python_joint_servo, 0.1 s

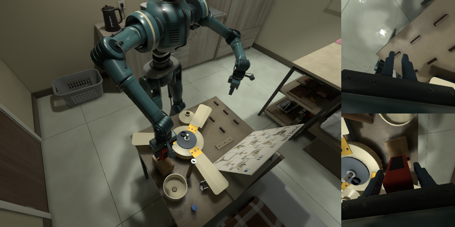R joints -63 122 22 85 -65 49 19, 442 -466 932, -1 1 -100, -18 -98 -1, 68. L joints 56 37 -72 94 -117 88 73, 461 171 902, 0 1 -100, 34 -94 -1, 18. Torso joints 494. Base. Camera 673 -706 1607, -41 49 -77, 74 67 4
right.servo_j([-1.094, 2.137, 0.376, 1.479, -1.131, 0.855, 0.329])
right.gripper.move(0.068)
left.servo_j([0.981, 0.645, -1.265, 1.646, -2.043, 1.543, 1.282])
left.gripper.move(0.018)
torso.move(0.494)
base.move(0.000, 0.000, 0.000)

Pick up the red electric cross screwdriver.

right.servo_j([-1.100, 2.155, 0.352, 1.472, -1.103, 0.828, 0.317])
left.servo_j([0.980, 0.644, -1.266, 1.645, -2.044, 1.541, 1.281])
torso.move(0.495)
